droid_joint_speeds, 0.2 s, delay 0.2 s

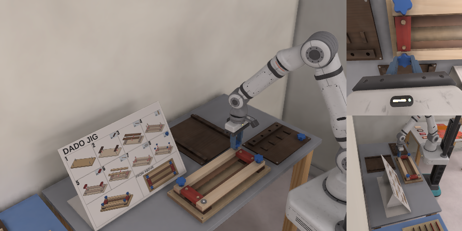R joints -26 22 118 0 40 11, 468 194 933, 0 0 -100, -26 97 0, 33. Torso joints 492. Base. Camera -525 1032 1922, 73 -40 -55, -50 -87 -4

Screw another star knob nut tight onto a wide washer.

[-0.01, 0.00, 0.01, 0.00, 0.00, 0.79, 1.00, 0.000, 0.000, 0.000, 0.00]
